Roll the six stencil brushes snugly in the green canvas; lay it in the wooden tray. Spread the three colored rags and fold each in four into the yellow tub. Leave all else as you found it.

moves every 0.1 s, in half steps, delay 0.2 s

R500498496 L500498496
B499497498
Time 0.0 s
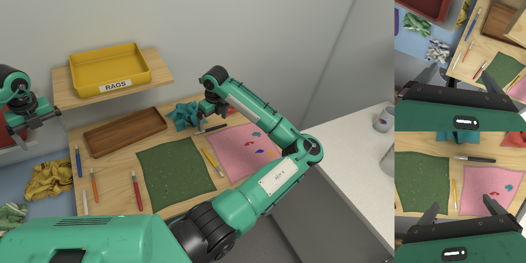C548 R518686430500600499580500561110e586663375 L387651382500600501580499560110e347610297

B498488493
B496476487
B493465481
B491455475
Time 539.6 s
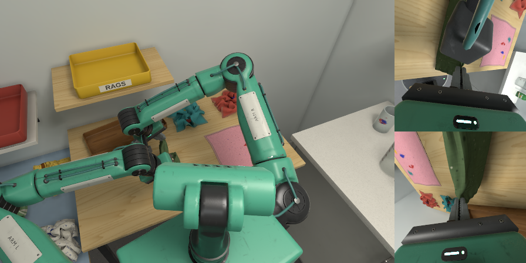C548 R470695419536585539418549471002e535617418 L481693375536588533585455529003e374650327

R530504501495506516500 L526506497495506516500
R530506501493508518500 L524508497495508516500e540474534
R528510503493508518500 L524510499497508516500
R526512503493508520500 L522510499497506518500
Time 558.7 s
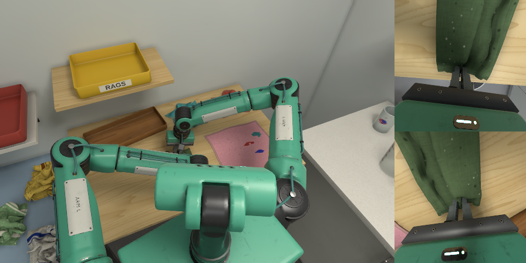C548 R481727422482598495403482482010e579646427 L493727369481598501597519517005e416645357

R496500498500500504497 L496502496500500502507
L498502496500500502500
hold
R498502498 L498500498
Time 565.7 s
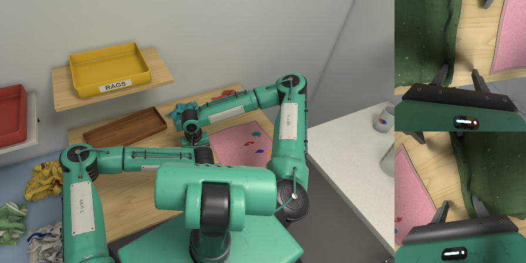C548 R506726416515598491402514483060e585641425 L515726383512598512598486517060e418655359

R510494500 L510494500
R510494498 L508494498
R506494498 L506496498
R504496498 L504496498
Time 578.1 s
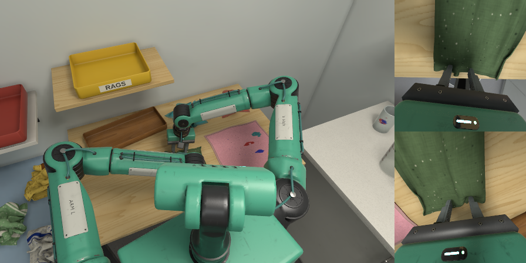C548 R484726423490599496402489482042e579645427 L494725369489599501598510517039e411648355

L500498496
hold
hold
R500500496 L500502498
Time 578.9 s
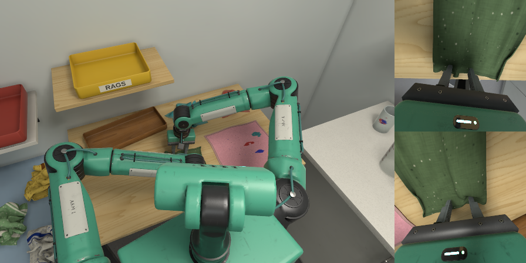C548 R484727423490599496402489482042e579646427 L494726369489599501598510517039e411649355

R498502496e492494500 L498504498
R500498498e496502500 L500498498
R500498498e500508502 L500496498
hold
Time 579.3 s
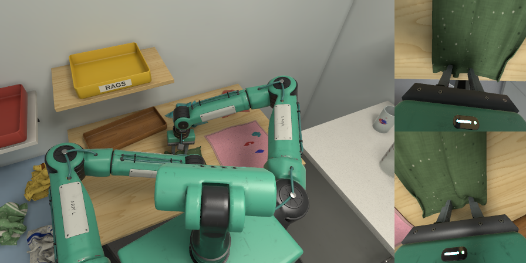C548 R484727423490599497402490482042e578645427 L494727369489599501598510517040e411650355

hold
hold
hold
hold
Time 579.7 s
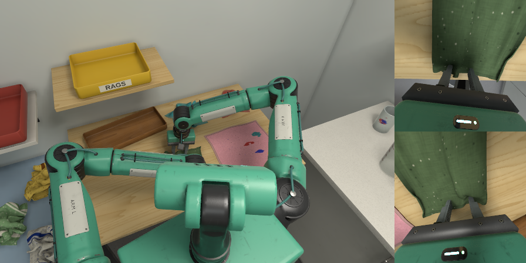C548 R484727423490599496402489483042e578645427 L495726369489599501598510517039e411649356

L498500498
R500500498
L498502496
R500502496 L500502496
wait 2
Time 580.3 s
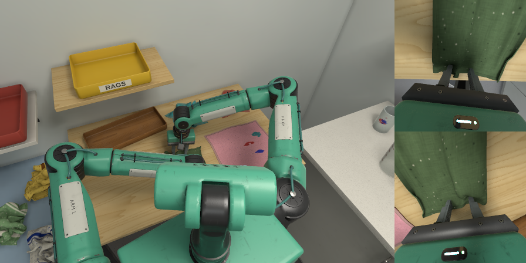C548 R484727423490599496402489482042e578645427 L494727369489599501598510517040e411650355

R500502498500500500497 L498502498500500500497
L498502498500500502500
R498500496500500502497 L498500498500500504497
hold
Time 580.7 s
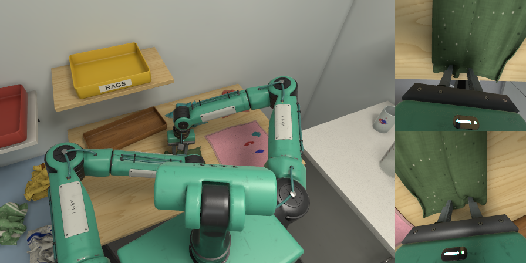C548 R484727423490599497402490482038e578645427 L494727369490599501598510517036e411650355

R496502498498500502497 L496502498500498502497
R496502498498500502500 L496502496500498502500
R496500496500500504497 L496502496500500504497
hold
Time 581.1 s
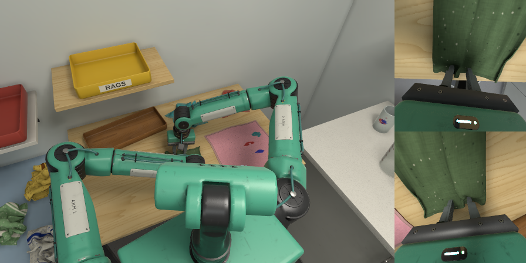C548 R484727423489599496402488483033e578646427 L494727369488599501598512518030e412649356

R498500496500500502497 L498502498500500504497
R498502498500500502500
R498500498498500502497 L496500498500500502497
R498500498498500502500 L496502496498500502500
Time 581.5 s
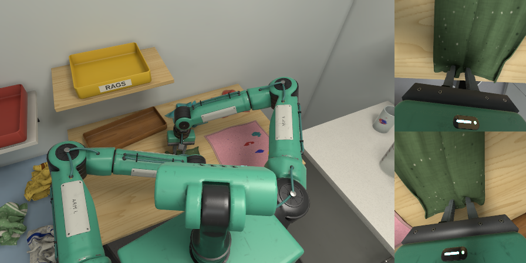C548 R483727423487599496402487483027e579646427 L494727369486599502597514518025e412649356

R496502498500500504497 L498502496498500504497
L498500496
R498500496500500502497 L498502498500500502497
L496502498500500502500
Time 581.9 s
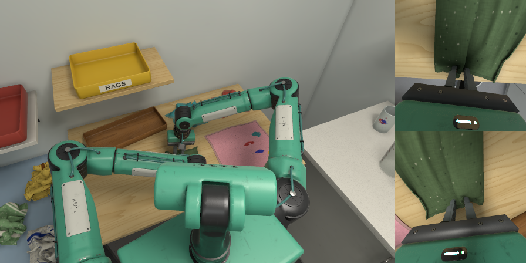C548 R483727423485599496403485482021e580646427 L493727368484599501597515517019e413649356

R498500498500500502497 L496500498500500504497
R498500498500500504500
R498500498498500504497 L500502498500500502497
R498502498 L498502498500500502500
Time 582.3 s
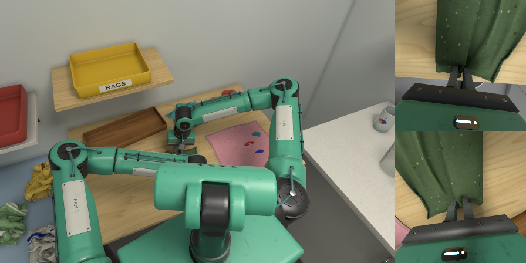C548 R482727423484599496403484482015e580647427 L493727368483598500597517517013e414648356

R498502498500500502497 L498500498500500502497
R498500496 L496500498500500502500
R498500496500500502497 L498500498500500502500
R496502496 L498502496500500502500
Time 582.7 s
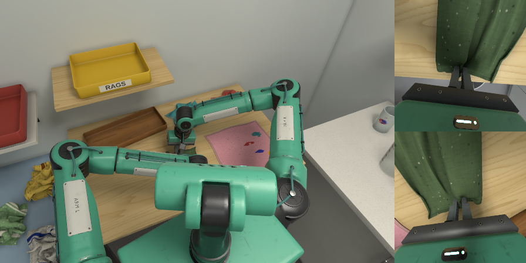C548 R482727423482598495403482482009e581647427 L493727368481598500597518517007e414648357

R496500498500500502497 L498502496500500502500
R496500498500500502500 L496500496500500502500
R498502498500500502500 L496500498500500504500
R498502496500500502500
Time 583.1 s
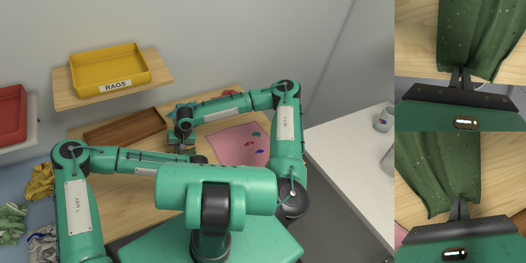C548 R482727423481598495404480482003e581648427 L493727368480598500597520517007e415648357

L500502498
R500500498500500500507 L498502498500500500497
hold
hold
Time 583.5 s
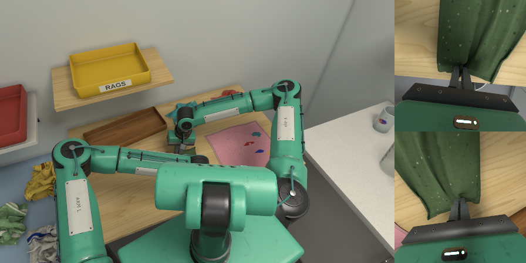C548 R481727422480598495404479482003e582648427 L492727368478598500596521517007e416647357

hold
L500502496
hold
L500502498500500500507
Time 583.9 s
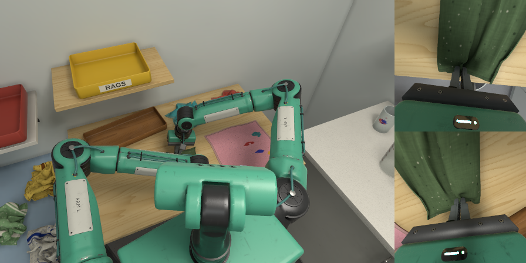C548 R481727423480598495404479482003e582648427 L492727368478598500596521517005e415647357

hold
hold
R500502498500500500490 L500502496500500500490
hold
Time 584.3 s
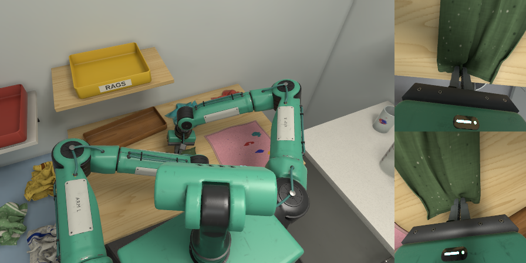C548 R481727422480598495404479482003e582648427 L492727368478598500596521517006e416647357

hold
hold
hold
hold
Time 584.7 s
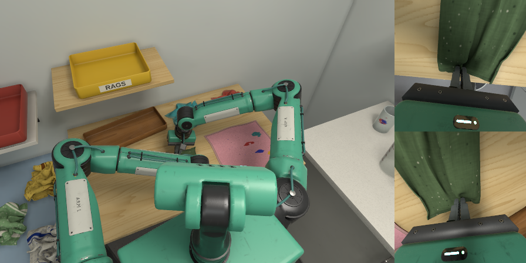C548 R481727423480598495404479482003e582648427 L492727368478598500596522517004e416647357

R498496496500500498500 L500498498500500496500
R498492496500500496500 L500492498
R498486498498500494500 L500486498502500494500
R500480498498500494500 L500480496502500492500
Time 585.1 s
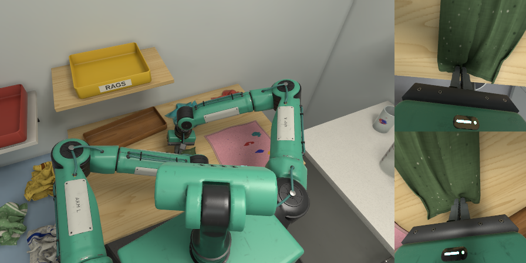C548 R481727422480598494404480483003e582648427 L492727368479598500596520517004e415647357

R500478496498500494500 L498480496502500492500
R498480496500500494500 L498482498502500494500
R498484498500500494500 L500486498
R500490498500500496500 L500490498500500496500
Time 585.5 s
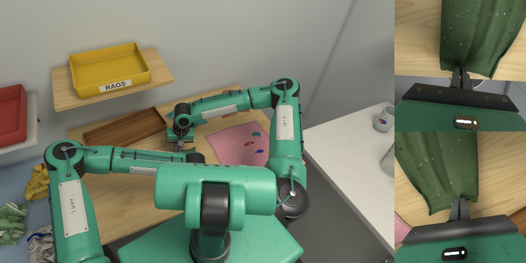C548 R481724422485599493403484483003e580646427 L492723368484599501597515517004e412647355

R500494498 L500494498
hold
hold
hold
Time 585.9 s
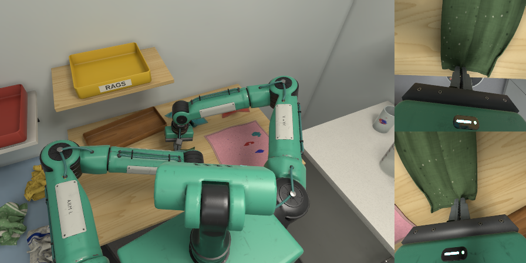C548 R481722423487599493402486483003e578645427 L492721368486599501598513517004e410646355

R500494496500500498500 L498494496
R498490496502500498500 L496490496
R494486496 L494486496500500498500
R494482496504502498500 L494484496500498496500
R494480496504502496500 L492482496
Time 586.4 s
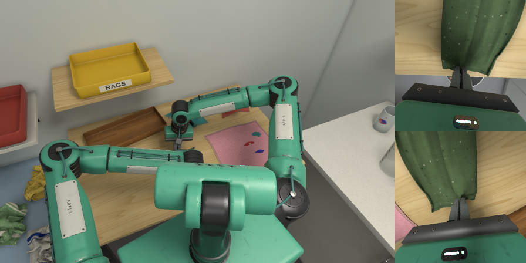C548 R481721422488599493402487483003e578644427 L492720368486599501598513517004e410645354

R494480496504500496500 L492482494500500498500
R492482496 L492482494500500498500
R492482494502500498500 L490482495500500496500
R492482494 L490482496
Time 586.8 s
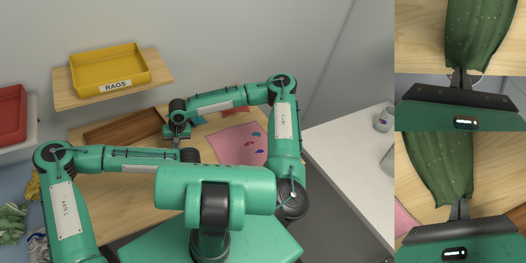C548 R480718422490599496402489483003e576642427 L490717368488599500598511518004e407644353

R490482495504500498500 L488484497498500498500
R490482496 L490484495
R492482496 L490482495498500498500
R494482496 L492482496
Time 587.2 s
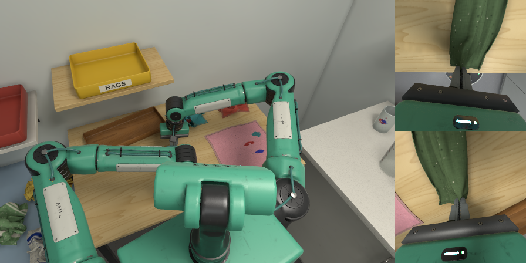C548 R478714422491600497402491483003e574640427 L488714368490600500598510517004e403643351

R496482496 L494482496
R496482496e490486496 L496482496
R496482496e490486496 L496484496
R498486496e498498500 L496486496
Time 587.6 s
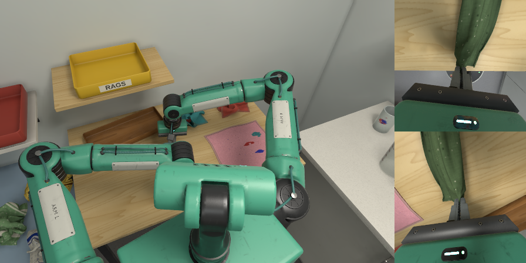C548 R477711422492600498402491483003e572639427 L486710367491600499598509517004e401642349

R498488498e496498500 L498488498
R500494498e496500500
hold
hold
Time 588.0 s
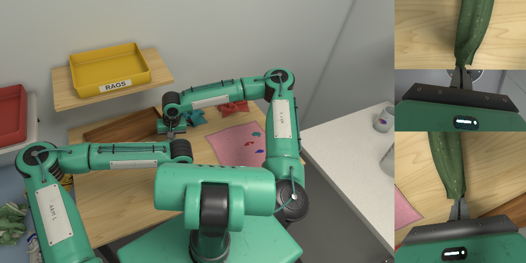C548 R476708421492600498402491483003e572636427 L485707367491600499598509517004e401640348

L500498496
hold
hold
R496500500502500498500 L496500500
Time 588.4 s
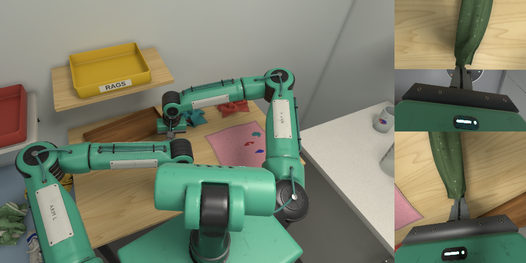C548 R476708421492600498402491483003e572636427 L486707367491600499598509517004e401640348

R492500504 L492502504502498498500
R488502507502500496500 L486504507502498494500
R484504509502500496500 L484504509502500494500
R482506509502500496500 L484506509502500494500
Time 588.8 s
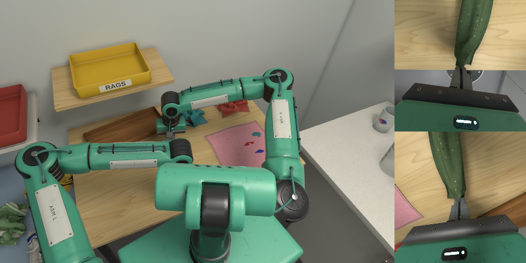C548 R475708422492600498402492483003e571636427 L485708368492600499598509518004e400641348

R484508507502502494500 L484508507500500494500
R486508503504500494500 L484508503500500494500
R484508501504500494500 L484508501502500494500
R484508499502500494500 L486510497502500494500
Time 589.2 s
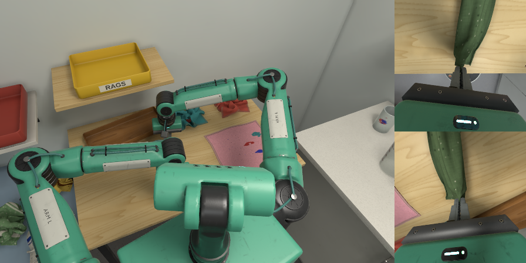C548 R472710424496600499402496483003e565637427 L482709370496600499598504518004e395644345

R484512497502500494500 L484512497502500494500
R484512497502500494500 L484512497502500494500
R484512497502500494500 L484512497502500494500
R484510497 L484512495502500494500
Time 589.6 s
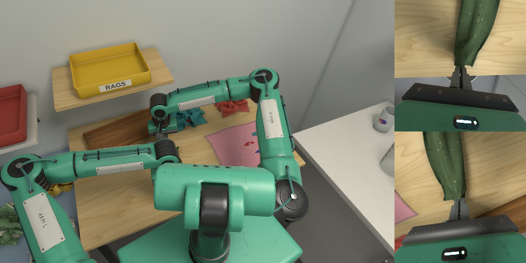C548 R469713425501600501402501483003e559637428 L478712371501600500598499518004e390647342

R484510495502500496500 L484512495502500494500
R484510495502500494500 L484512495
R484510495500500494500 L484510495502500496500e479506481
R484510495500500494500e468504498 L484510495502500494500
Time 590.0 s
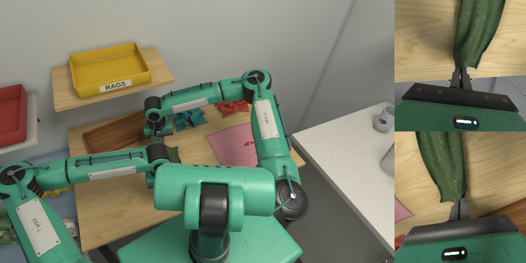C548 R465716425504600502402505483003e553638428 L475715370505600501598495518004e385650338

R484510495502500496500e464498496 L484510495500500494500
R484510495502500496500e466500496 L484510493500500494500
R484510495502500494500e470510497 L484512493502500494500
R484510495502500494500e464510496 L484512495502500494500
